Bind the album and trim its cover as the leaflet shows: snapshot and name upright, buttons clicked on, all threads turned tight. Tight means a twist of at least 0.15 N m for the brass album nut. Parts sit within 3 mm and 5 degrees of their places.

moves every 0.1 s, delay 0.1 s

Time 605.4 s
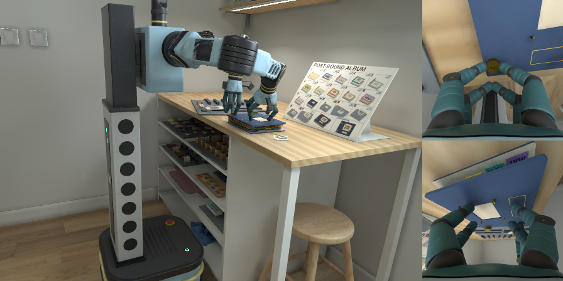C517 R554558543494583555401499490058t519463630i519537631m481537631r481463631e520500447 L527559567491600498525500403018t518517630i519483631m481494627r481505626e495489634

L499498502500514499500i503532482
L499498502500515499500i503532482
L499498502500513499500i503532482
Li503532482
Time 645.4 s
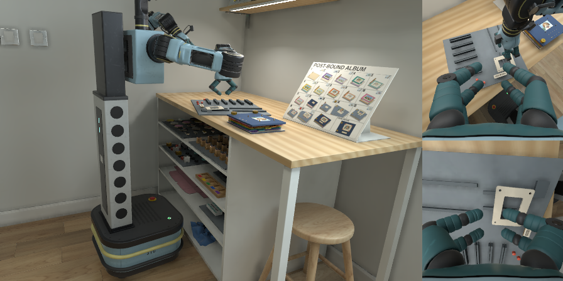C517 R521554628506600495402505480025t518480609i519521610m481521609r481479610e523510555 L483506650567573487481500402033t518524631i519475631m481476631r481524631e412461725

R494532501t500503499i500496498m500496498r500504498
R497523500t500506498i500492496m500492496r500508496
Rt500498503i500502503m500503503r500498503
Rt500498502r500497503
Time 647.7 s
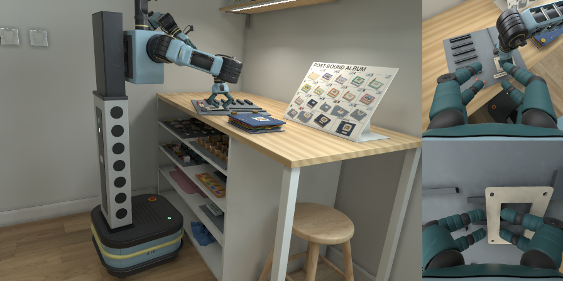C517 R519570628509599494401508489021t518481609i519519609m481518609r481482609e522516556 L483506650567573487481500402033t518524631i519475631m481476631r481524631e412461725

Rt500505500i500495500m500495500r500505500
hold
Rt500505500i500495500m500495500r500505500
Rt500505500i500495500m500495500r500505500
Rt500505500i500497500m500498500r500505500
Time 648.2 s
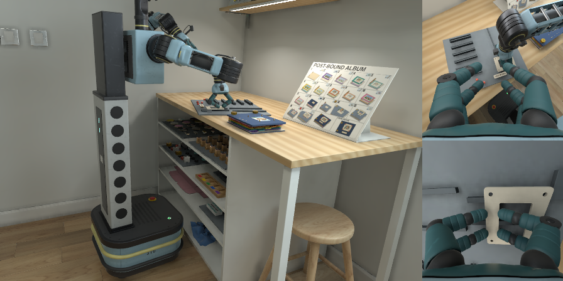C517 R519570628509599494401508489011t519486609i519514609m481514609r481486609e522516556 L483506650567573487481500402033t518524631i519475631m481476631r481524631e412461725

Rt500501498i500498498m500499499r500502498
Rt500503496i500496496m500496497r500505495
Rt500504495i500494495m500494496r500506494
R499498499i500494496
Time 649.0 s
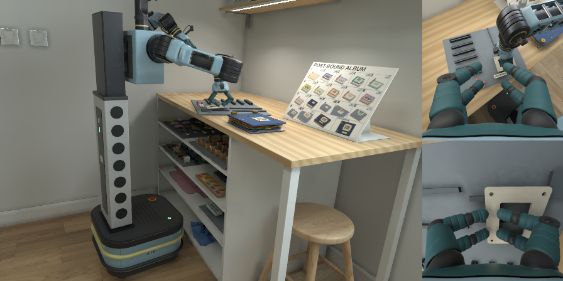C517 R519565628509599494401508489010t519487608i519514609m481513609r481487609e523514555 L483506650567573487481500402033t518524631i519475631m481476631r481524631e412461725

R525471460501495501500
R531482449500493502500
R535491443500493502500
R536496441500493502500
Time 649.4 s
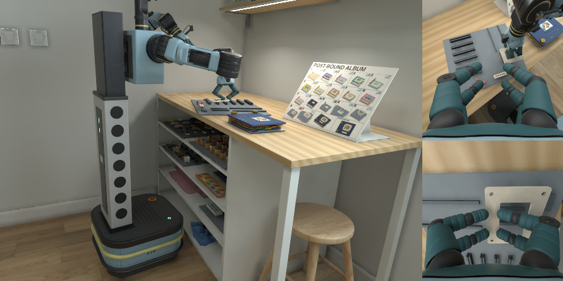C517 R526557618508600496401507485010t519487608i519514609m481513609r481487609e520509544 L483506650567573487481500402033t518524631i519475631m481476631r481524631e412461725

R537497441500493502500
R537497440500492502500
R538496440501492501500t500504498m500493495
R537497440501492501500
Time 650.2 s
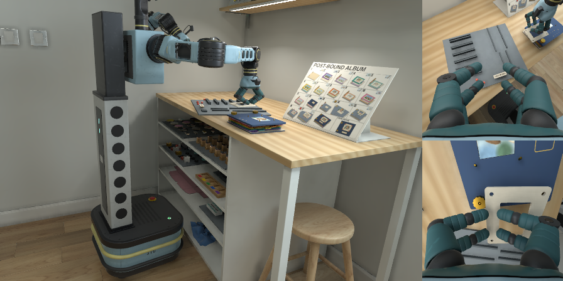C517 R550556580503600499405503469010t519487609i519514609m481513609r481487609e502500519 L483506650567573487481500402033t518524631i519475631m481476631r481524631e412461725

R536500442500492501500
R533503447501493501500
R523511461
R513517477
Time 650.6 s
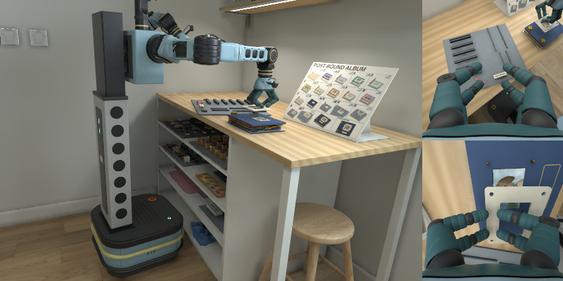C517 R563556559501600501408501460010t519487609i519514609m481513609r481487609e499498516 L483506650567573487481500402033t518524631i519475631m481476631r481524631e412461726

R505516490
R501509497499499499500
hold
hold
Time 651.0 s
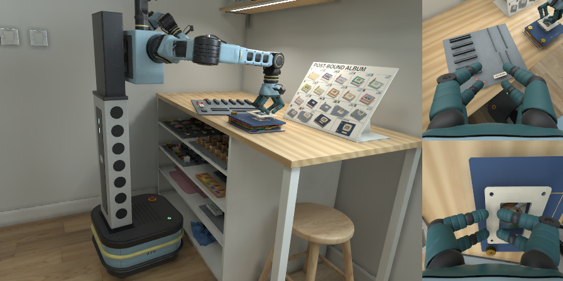C517 R565560555501600501409501459010t519487609i519514609m481513609r481487609e499498516 L483506650567573487481500402033t518524631i519475631m481476631r481524631e412461726

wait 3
R498499501
hold
R498499501t500503499m500492494r500506497
hold
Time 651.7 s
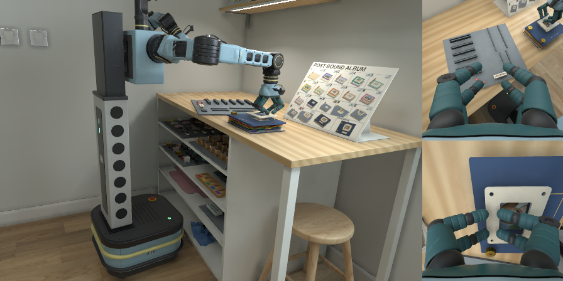C517 R565561555501600500409501458010t519487609i519514609m481513609r481487609e499498516 L483506650567573487481500402033t518524631i519475631m481476631r481524631e412461726

hold
R499503500499500501500
R499506500499500502500
R499508500499500502500
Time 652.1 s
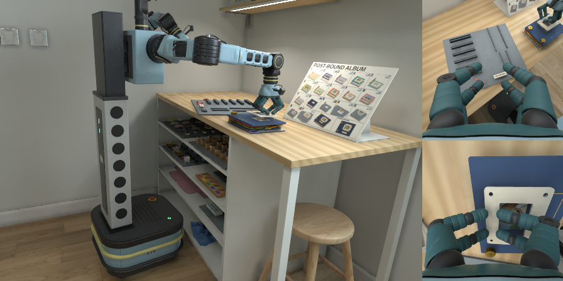C517 R565561555500600500409500458010t519486610i519513608m481513608r481486610e499498516 L483506650567573487481500402033t518524631i519475631m481476631r481524631e412461726

R499508500
R499508500
R498507500
R499506500
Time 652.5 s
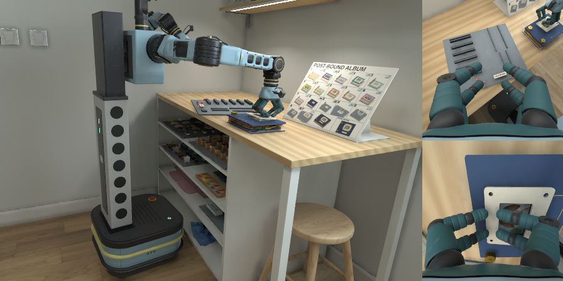C517 R565564555499600499409499459010t519486610i519513608m481513608r481486610e500499516 L483506650567573487481500402033t518524631i519475631m481476631r481524631e412461725

hold
Rt500504497i500495498m500494496r500507495
hold
hold
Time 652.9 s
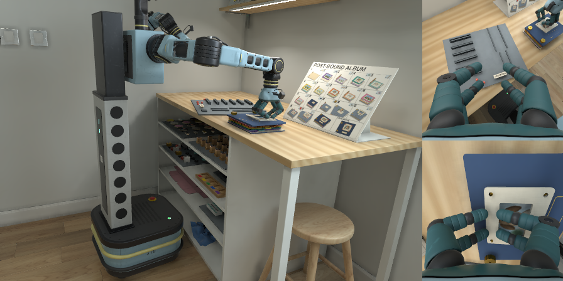C517 R565565555499600499409499458010t519486609i519513608m481513608r481486610e500500517 L483506650567573487481500402033t518524631i519475631m481476631r481524631e412461725

R499495501
R499490500
R499486500
R498485500
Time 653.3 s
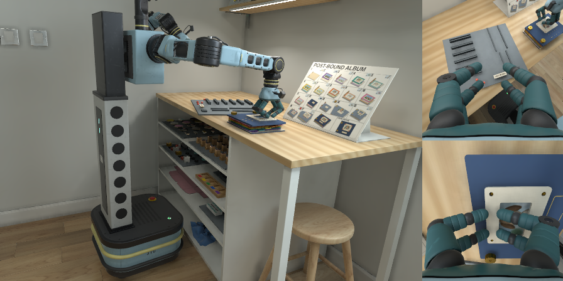C517 R565564555499600499409499458010t519487609i519513609m481513609r481487609e500499517 L483506650567573487481500402033t518524631i519475631m481476631r481524631e412461725

R498488501
hold
hold
R499499500
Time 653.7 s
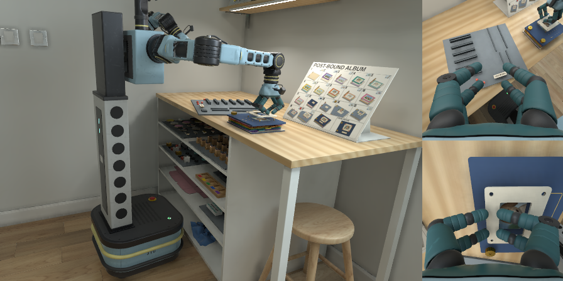C517 R565560555499600499409499458010t519487609i519513609m481513609r481487609e500499516 L483506650567573487481500402033t518524631i519475631m481476631r481524631e412461726

hold
hold
R499503500
R499506500i500494496m500493494
R499509500
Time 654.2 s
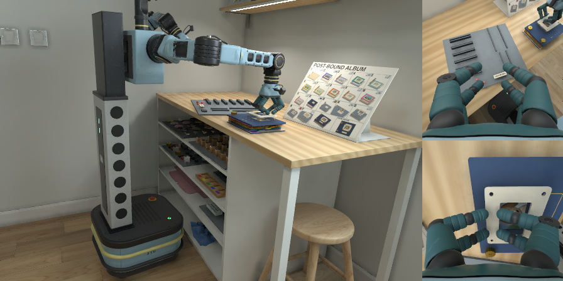C517 R565561555499600499409499458010t519487609i519513609m481513609r481487609e500499516 L483506650567573487481500402033t518524631i519475631m481476631r481524631e412461726

R499509500
R498509500
R498507500
R498505500500500499500
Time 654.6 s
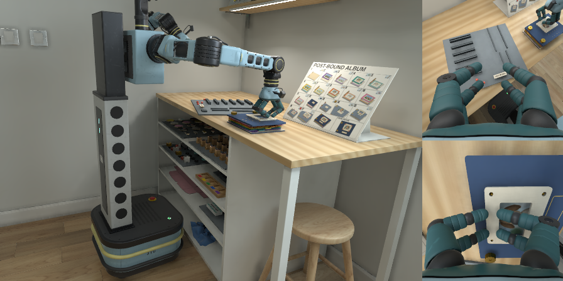C517 R565564555499600499409499458010t519487609i519513609m481513609r481487609e500499517 L483506650567573487481500402033t518524631i519475631m481476631r481524631e412461726

hold
hold
hold
hold
Rt500502499i500497498m500496497r500503498
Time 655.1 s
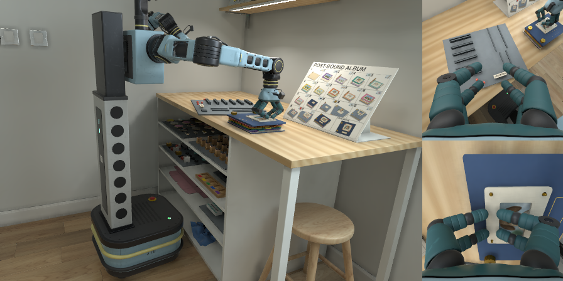C517 R565565555500600499409499458010t519487609i519513609m481513609r481487609e500499516 L483506650567573487481500402033t518524631i519475631m481476631r481524631e412461725

Rt500500501i500499500m500499500r500500501
Rt500498500i500502500m500502500r500498500
Rt500495500i500505500m500505500r500495500
hold
hold
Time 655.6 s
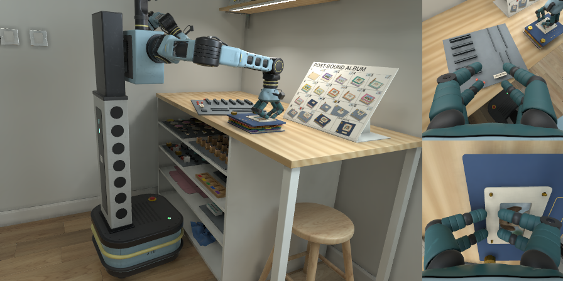C517 R565565555500600499409499458018t519483609i519517609m481517609r481483609e500499516 L483506650567573487481500402033t518524631i519475631m481476631r481524631e412461725

hold
hold
R499492501
R499479501
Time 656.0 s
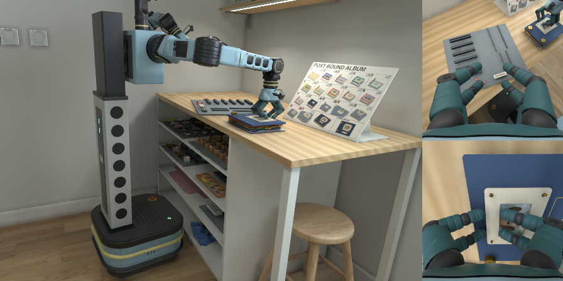C517 R565565555499600499409499458020t519482609i519518609m481518609r481482609e500499516 L483506650567573487481500402033t518524631i519475631m481476631r481524631e412461726

R494470512
R486468529
R478474547
R473480559
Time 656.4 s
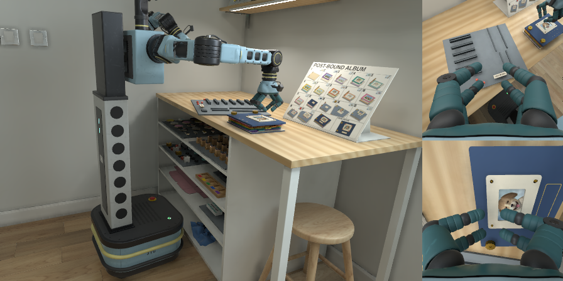C517 R562556562500600499409500459020t519482609i519518609m481518609r481482609e500499517 L483506650567573487481500402033t518524631i519475631m481476631r481524631e412461726

R470486566e520507517
R468489568e522507520
R468491568
R468491567
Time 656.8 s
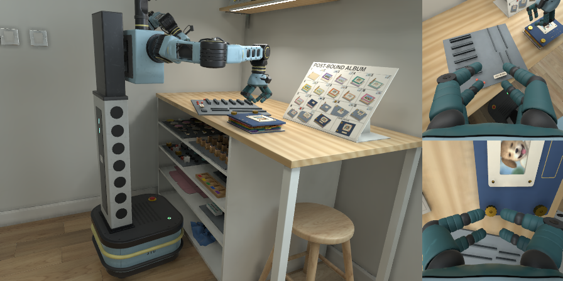C517 R554552581500600499409500459020t519482609i519518609m481518609r481482609e505501521 L483506650567573487481500402033t518524631i519475631m481476631r481524631e413461725

R471492560
R476493550
R483495535
hold
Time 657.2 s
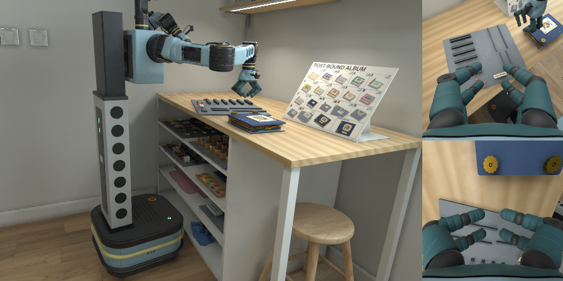C517 R545550600500600499409499459020t519482609i519518609m481518609r481482609e514504532 L483506650567573487481500402033t518524631i519475631m481476631r481524631e413461725

hold
R497499502
R498499501501500500500
hold
hold
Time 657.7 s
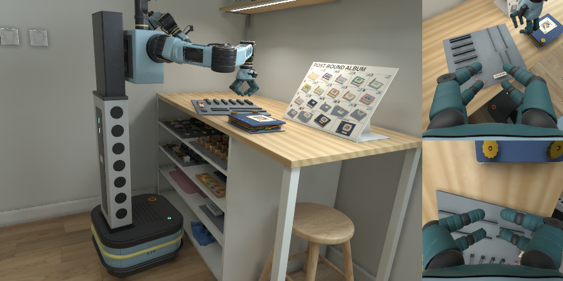C517 R544550603500600499409499458020t519482609i519518609m481518609r481482609e515504533 L483506650567573487481500402033t518524631i519475631m481476631r481524631e413461725

B497499505
B488497519
B476494536
B467491549
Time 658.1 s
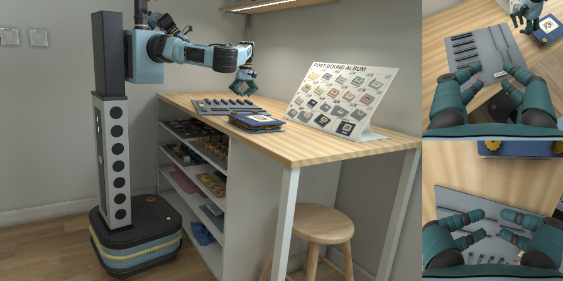C517 R541550607499600499412499453020t519482609i519518609m481518609r481482609e515504535 L478506651567573491487499401033t518524631i519475631m481476631r481524631e402460721

B464490554
B467491550
B476494537
B489497518
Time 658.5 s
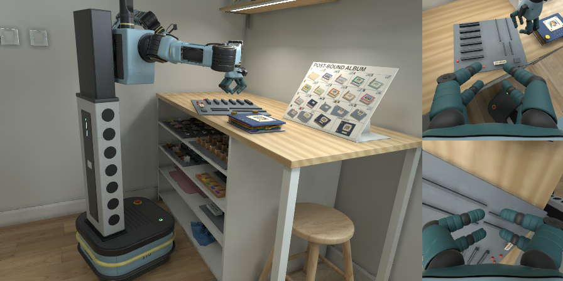C517 R530549613500600500419500441020t519482609i519518609m481518609r481482609e516504540 L461505648569573501501500400033t518524631i519475631m481476631r481524631e377461708

hold
hold
hold
hold
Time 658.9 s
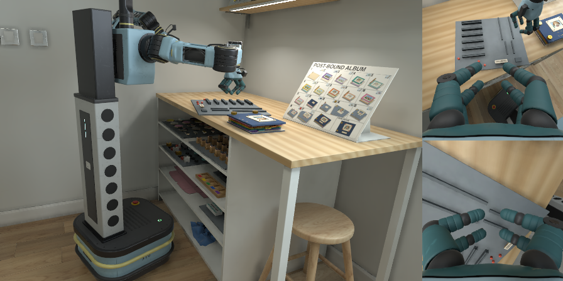C517 R531550615499600499420499441020t519482609i519518609m481518609r481482609e516504541 L462506649568573501502500400033t518524631i519475631m481476631r481524631e376461708

hold
hold
hold
R493501509t500503500i500497500m500497500r500503500
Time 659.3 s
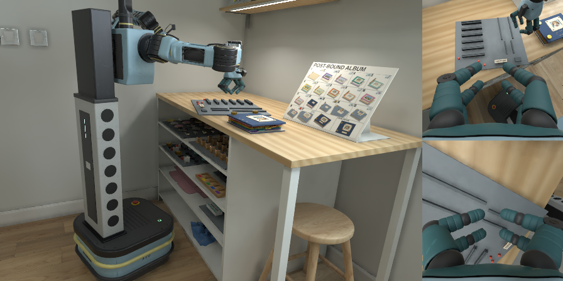C517 R530550615500600500420500441020t519482609i519518609m481518609r481482609e516504540 L461506648568573501502500400033t518524631i519475631m481476631r481524631e376461708

R484501519t500502499i500496498m500497498r500504498
R474503533t500502500i500498500m500498500r500502500
R466504543t500503499i500496498m500495498r500505498
R462505550t500500501i500500501m500501501r500500501
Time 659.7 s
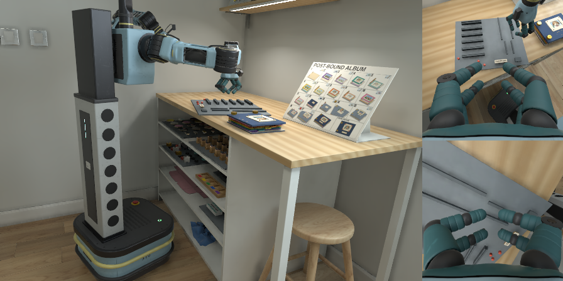C517 R524551623500600499420499441014t519485609i519515608m481515608r481485608e518507548 L461506648568573501502500400033t518524631i519475631m481476631r481524631e376461708

R459506553m500500501
R458506554
R457506554
R457506554
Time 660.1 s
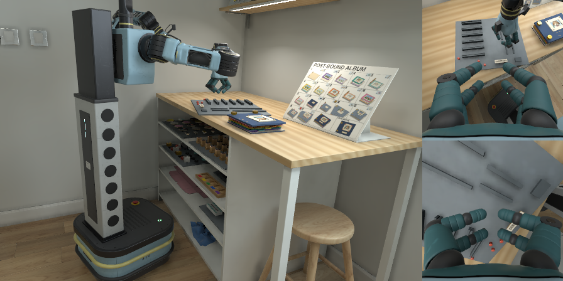C517 R513553638500600499420499441015t519484609i519515609m481515609r481485609e520510561 L461506649568573501502500400033t518524631i519475631m481476631r481524631e376461708

R458505554
R458506554
R458506554
R458506554
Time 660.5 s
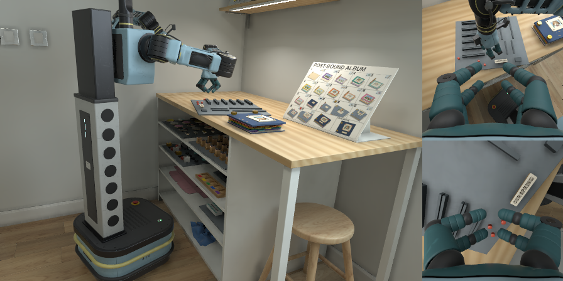C517 R499555658500600498420499441015t519484609i519515609m481515609r481485609e516512586 L461506649568573501502500400033t518524631i519475631m481476631r481524631e376461708

R458507553
R462512549
R467518541
R478524527
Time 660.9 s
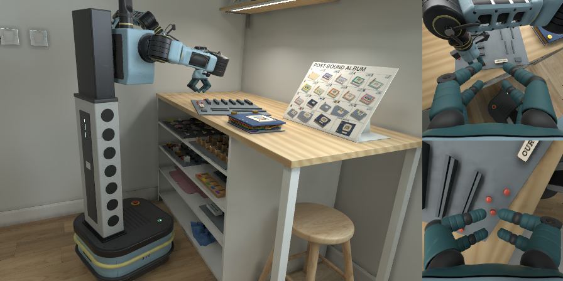C517 R488558673500600498420499441015t519484609i519515609m481515609r481485609e510513599 L461506649568573501502500400033t518524631i519475631m481476631r481524631e376460708

R488525514
R496519505
hold
hold
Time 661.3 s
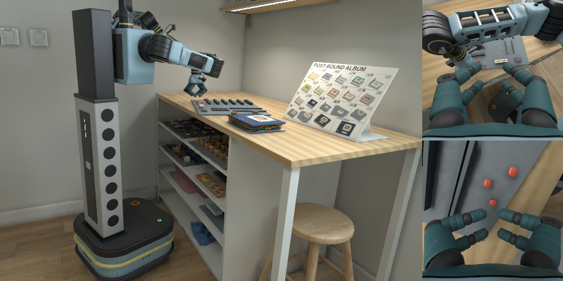C517 R484565678500600499420499441015t519484609i519515609m481515609r481485609e505515606 L461506649568573501502500400033t518524631i519475631m481476631r481524631e376461708

hold
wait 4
R501500498
hold
hold
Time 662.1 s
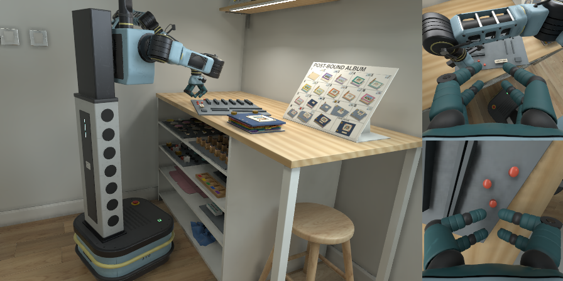C517 R484566678500600499420500441015t519484609i519515609m481515609r481485609e505516605 L461506649568573501502500400033t518524631i519475631m481476631r481524631e376461708

hold
hold
R500505498
R500510498501500499500
R500514498
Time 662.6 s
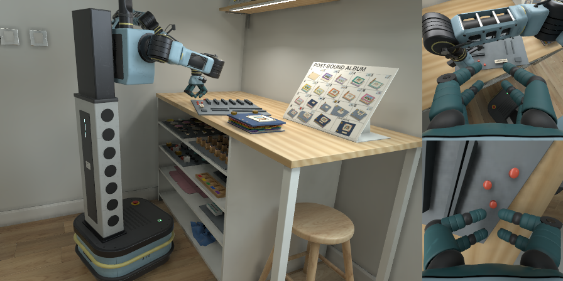C517 R484566678500600499420500441015t519484609i519515609m481515609r481485609e506516605 L461506649568573501502500400033t518524631i519475631m481476631r481524631e376461708

R500514498
R500510498
hold
hold
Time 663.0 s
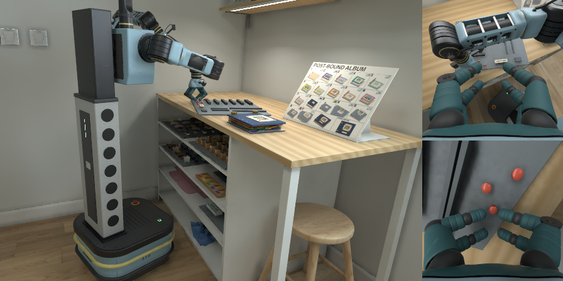C517 R484571678501600500420501441015t519484609i519515609m481515609r481485609e506518604 L461506649568573501502500400033t518524631i519475631m481476631r481524631e376461708

hold
hold
Rt500505500i500495500m500495500r500505500
hold
Rt500505500i500495500m500495500r500505500
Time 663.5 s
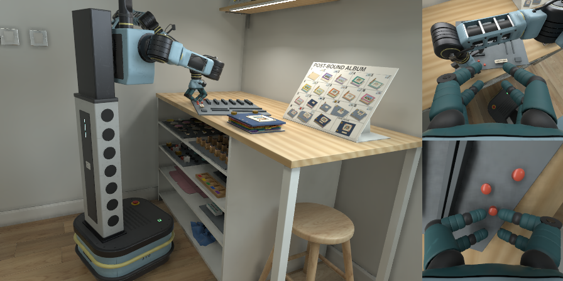C517 R484571678501600500420501441011t519486610i519513609m481513609r481487609e506518604 L461506649568573501502500400033t518524631i519475631m481476631r481524631e376461708

Rt500505500i500495500m500495500r500505500
Rt500505500i500495500m500495500r500505500
Rt500500499i500501500m500495500r500505500
Rt500501498i500498498m500499499r500501499
